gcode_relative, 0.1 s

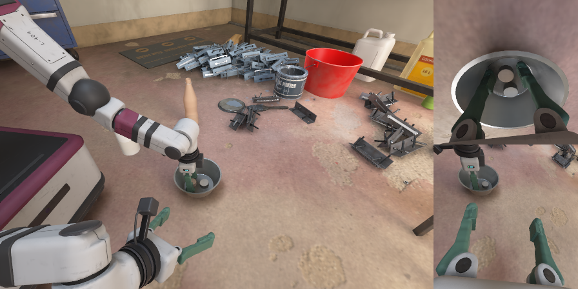R 530 9 166, 30 77 -57, 93 -36 0, 100. L 471 243 22, 0 0 -100, -8 100 0, 42. Camera 629 -194 586, -12 74 -66, 99 16 0

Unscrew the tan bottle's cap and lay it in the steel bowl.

T2 G91 G1 X0.7 Y-0.1 Z3.9
